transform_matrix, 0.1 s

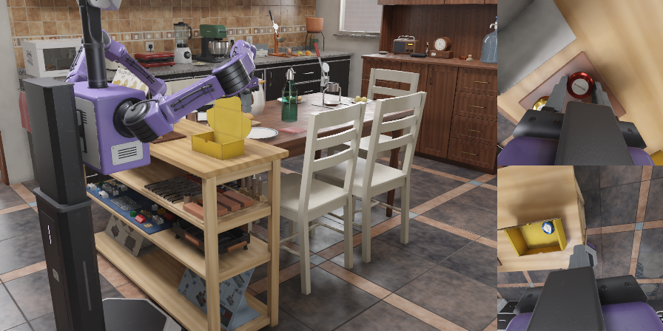R 534 -187 211, 14 7 -99, 1 -100 -7, 0. L 542 402 30, 21 18 -96, 64 -76 0, 49. Base. Camera -639 -1480 571, 64 70 -32, 74 -68 -1
right matrix: 0.990 0.008 0.140 0.534 -0.002 -0.997 0.071 -0.187 0.140 -0.071 -0.988 0.211; gripper: 0.000
left matrix: 0.735 0.645 0.210 0.542 0.620 -0.764 0.176 0.402 0.274 0.000 -0.962 0.030; gripper: 0.049
base: 0.000 0.000 0.000

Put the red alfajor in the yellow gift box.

right matrix: 0.990 0.008 0.140 0.534 -0.002 -0.998 0.070 -0.187 0.140 -0.070 -0.988 0.211
left matrix: 0.735 0.644 0.211 0.543 0.620 -0.765 0.176 0.401 0.275 0.001 -0.962 0.032; gripper: 0.045
